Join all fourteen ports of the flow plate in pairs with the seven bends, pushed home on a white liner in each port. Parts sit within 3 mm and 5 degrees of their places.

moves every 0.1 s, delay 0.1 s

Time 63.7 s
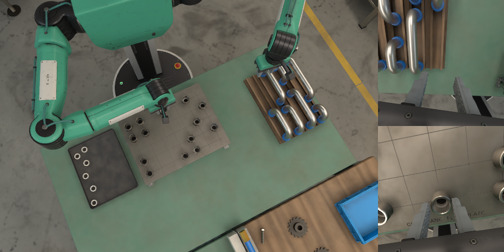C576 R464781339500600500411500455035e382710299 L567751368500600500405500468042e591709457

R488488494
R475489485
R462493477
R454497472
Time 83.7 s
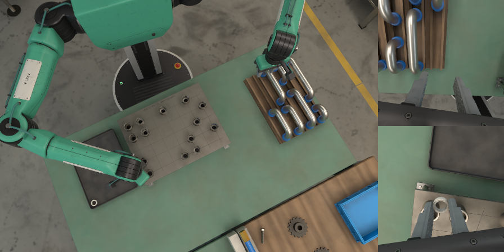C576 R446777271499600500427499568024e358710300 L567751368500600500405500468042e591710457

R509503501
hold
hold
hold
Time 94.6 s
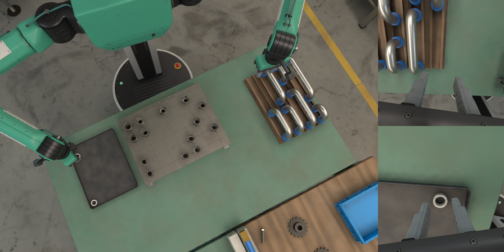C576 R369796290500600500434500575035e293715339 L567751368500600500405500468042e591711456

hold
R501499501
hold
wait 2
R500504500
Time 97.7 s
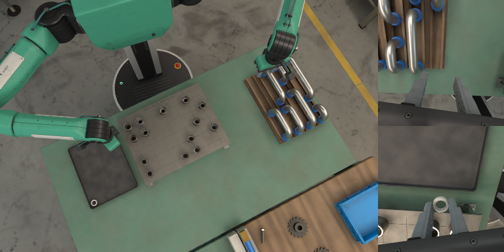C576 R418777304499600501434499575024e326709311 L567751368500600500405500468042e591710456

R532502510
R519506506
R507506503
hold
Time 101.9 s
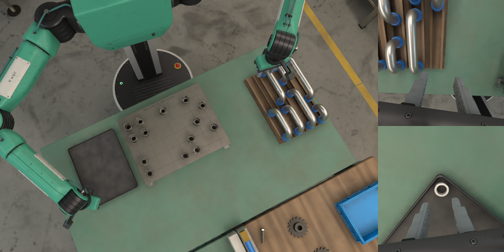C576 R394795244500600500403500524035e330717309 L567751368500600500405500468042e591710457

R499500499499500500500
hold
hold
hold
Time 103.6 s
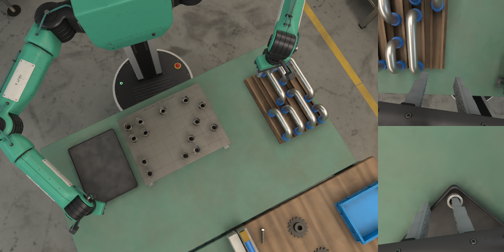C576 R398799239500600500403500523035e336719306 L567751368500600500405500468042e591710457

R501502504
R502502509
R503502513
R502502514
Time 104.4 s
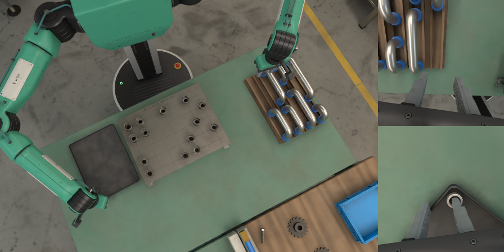C576 R400799245500600500403500523035e334719307 L567751368500600500405500468042e591710457

R488493502
R486493503
R486495503
R491496501
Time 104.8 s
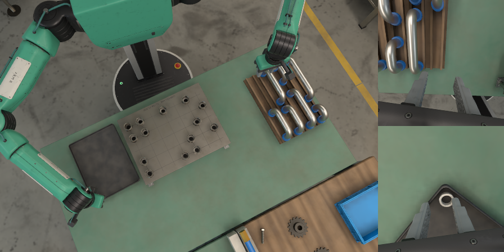C576 R396796246500600500403500523035e331717309 L567751368500600500405500468042e591709457

hold
hold
hold
R501504503
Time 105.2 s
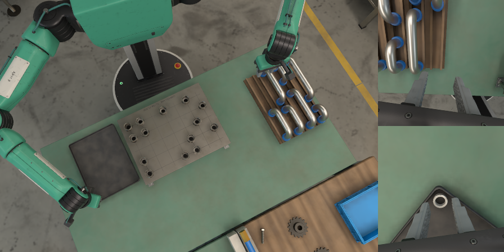C576 R394796246500600500403500523035e329716309 L567751368500600500405500468042e591709457

R502509504
R501510503
R500507501
R499504500
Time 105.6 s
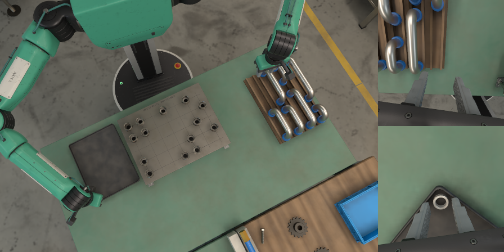C576 R395799247500600500403500523035e330718309 L567751368500600500405500468042e591709457

hold
R499504500500500500484
hold
hold
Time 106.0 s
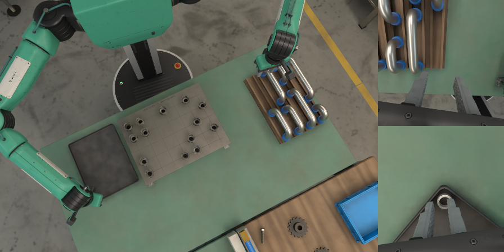C576 R395799247501600499403501523019e330718309 L567751368500600500405500468042e591709457

hold
R498500502
R498492503
R502483511
R509476522
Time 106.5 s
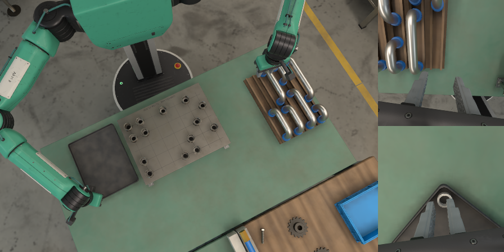C576 R395797247500600500403500523019e329717309 L567751368500600500405500468042e591709457

R515476534
R519480542
R520484547
R521485548
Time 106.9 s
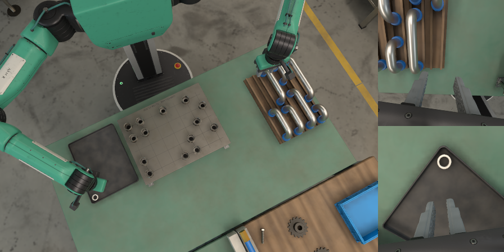C576 R402788263500600499403500523019e325713312 L567751368500600500405500468042e591709457

R522485549e500491500 Le499500497
R522485549
R521485549
R521485549
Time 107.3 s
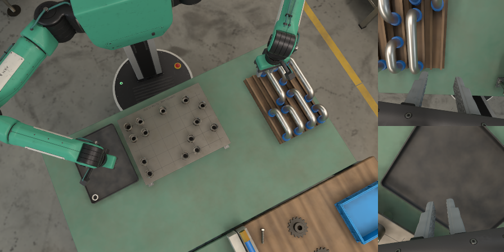C576 R411782284500600499403500523019e323710312 L567751368500600500405500468042e591709457

R522486549
R522488549
R522491548e521494490
R521496548e523495489 Le501503497
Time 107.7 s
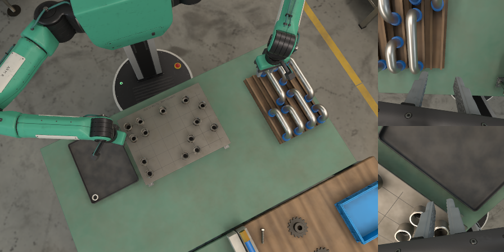C576 R421776306500600499403500523019e327708310 L567751368500600500405500468042e591709457

R517502540
R511506527
R506506515
R501503506
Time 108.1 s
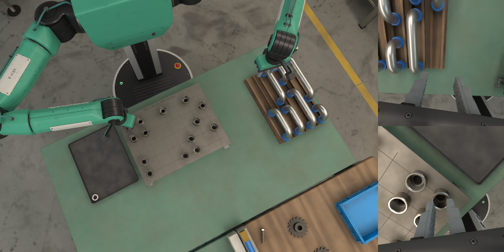C576 R427777320500600500403500523019e336707306 L567751368500600500405500468042e591710457

hold
hold
hold
R496499494500500500516
R492499486500501500500
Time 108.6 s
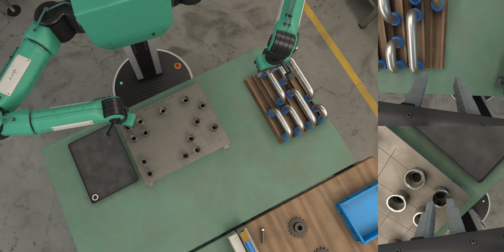C576 R427778321500600500403500523019e337708306 L567751368500600500405500468042e591710457

R486499474500503500500
R481500464500505500500
R478502458500506500500
R477504456500507500500
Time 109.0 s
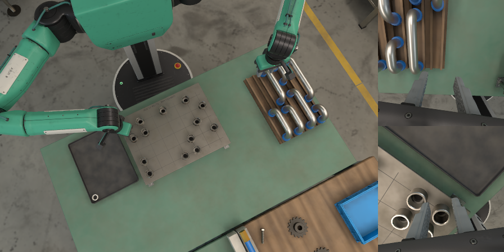C576 R422778310500600500404500527035e331708309 L567751368500600500405500468042e591710457

R478507456499507500500e486501507
R478509456499506500500e491500505
R478510456499506500500
R478511456500507500500
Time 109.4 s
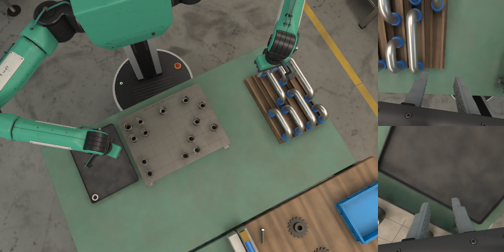C576 R413781290500600500407500537035e324709312 L567751368500600500405500468042e591709457

R478511457500506500500
R478510457499506500500
R478510456499506500500
R478510457499506500500
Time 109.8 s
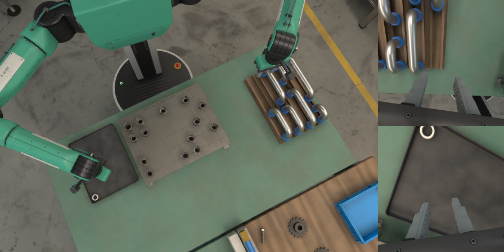C576 R404786270500600501411500546035e323712313 L567751368500600500405500468042e591709457

R479510458499506500500
R481509462499505500500
R487506472499504500500
R492504483
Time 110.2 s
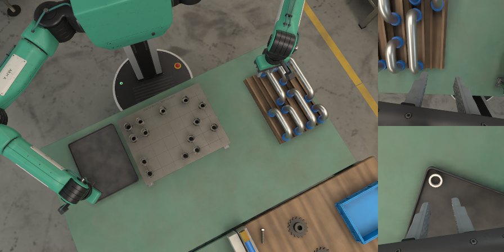C576 R395791252500600501415500553035e326715311 L567751368500600500405500468042e591709457

R496501492
hold
hold
hold
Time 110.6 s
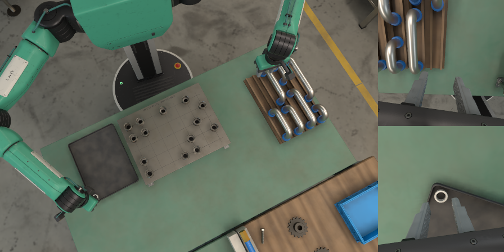C576 R393792247500600500416500555035e327715310 L567751368500600500405500468042e591709457

R499508500
R499515500
R499515501
R499511501e504502498
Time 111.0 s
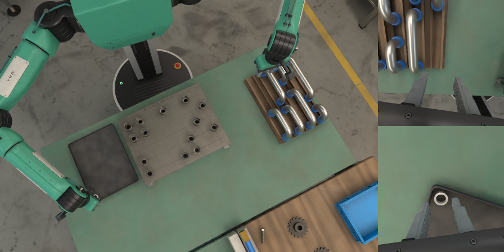C576 R393795246500600500416500555035e328717310 L567751368500600500405500468042e591709457

R499509501
R500506500
R499504501
R499505501
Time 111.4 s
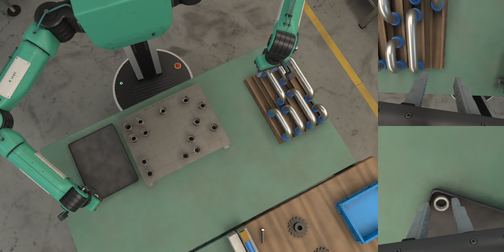C576 R393799246500600500416500555034e329718309 L567751368500600500405500468042e591710457

R499505501501500501484
hold
hold
hold
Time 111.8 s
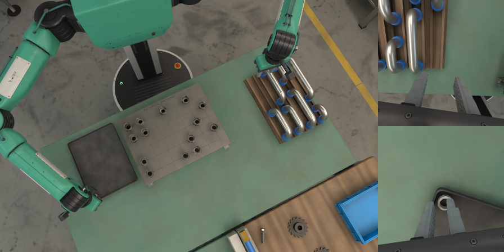C576 R393799246500600499416500555019e329718309 L567751368500600500405500468042e591710457

R498500503
R498493504
R503483510
R509476521
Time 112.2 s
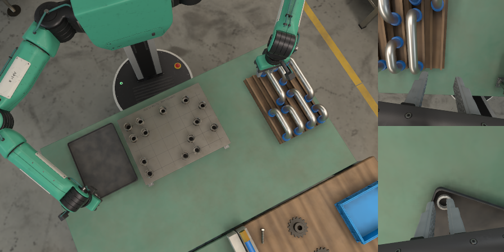C576 R393798247499600500416499555019e329717309 L567751368500600500405500468042e591710457

R515476534
R519481543
R522484547
R522486549
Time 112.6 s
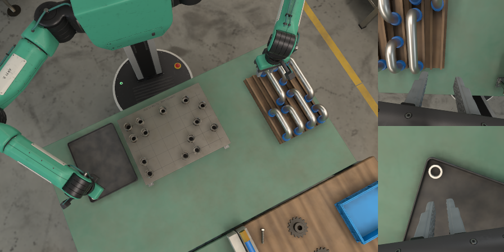C576 R399789260499600500416500555019e324713312 L567751368500600500405500468042e591710457

R522486548e498493501
R522485549e502491499
R523486549
R523486549
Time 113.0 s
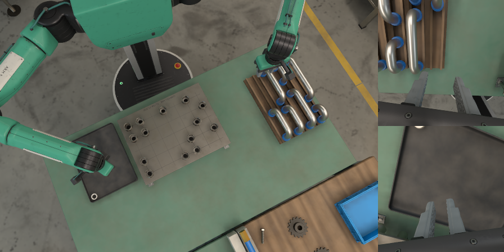C576 R409783281500600500416500555019e323710312 L567751368500600500405500468042e591709457

R523485548500500499500
R522487549
R522491549
R522496547e523495489
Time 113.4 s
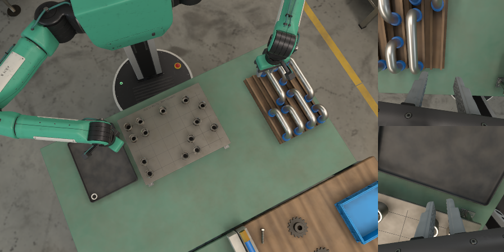C576 R419777302500600499416500555019e327708310 L567751368500600500405500468042e591710457

R518501540
R512505527
R506506515
hold
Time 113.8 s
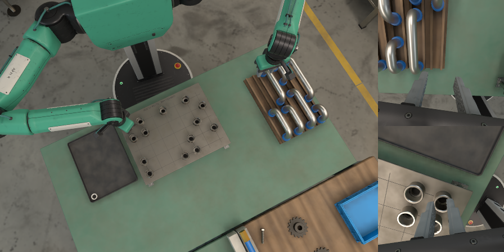C576 R427777319500600500416500555019e336707306 L567751368500600500405500468042e591710456

hold
hold
hold
R495499493500500500516
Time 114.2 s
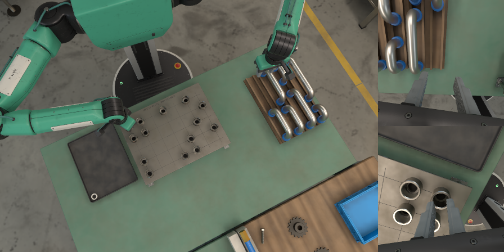C576 R427778321500600500416500555019e337707306 L567751368500600500405500468042e591710456

R490499483500501500500
R483499469
R477501458500501500500
R474505453500502500500
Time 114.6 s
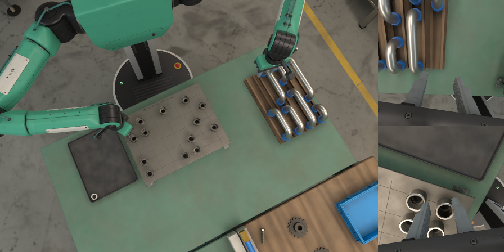C576 R424778313500600500417500555035e332708308 L567751368500600500405500468042e591710456

R474508452500502500500e485502508
R475510451500502500500
R475511451499502500500
R474512452499502500500
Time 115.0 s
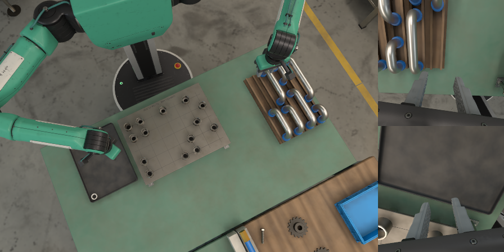C576 R413781291500600501418500558035e324709312 L567750368500600500405500468042e591708457

R475511452499502500500
R475512452
R475512452500502500500
R476511452
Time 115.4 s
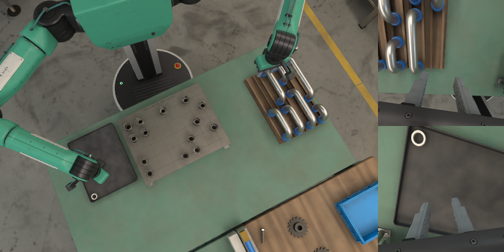C576 R402786269500600500420500560035e322712313 L567751368500600500405500468042e591709457

R478510455499501500500
R483507467499501500500
R489505479
R495502490
